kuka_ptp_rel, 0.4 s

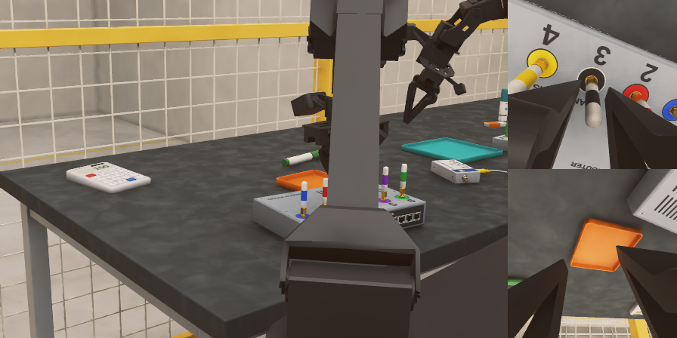R joints 39 8 103 -11 43 17, 442 -196 160, 42 17 -89, -46 89 -5, 36. L joints 52 46 52 0 84 45, 397 38 77, -2 2 -100, 12 99 2, 19. Camera -217 846 376, 69 -68 -26, -70 -71 2

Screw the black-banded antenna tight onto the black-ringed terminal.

R: GRIP(35.5)
L: PTP_REL {A1 0.00, A2 0.00, A3 -0.01, A4 0.00, A5 0.03, A6 50.99}
L: GRIP(18.7)
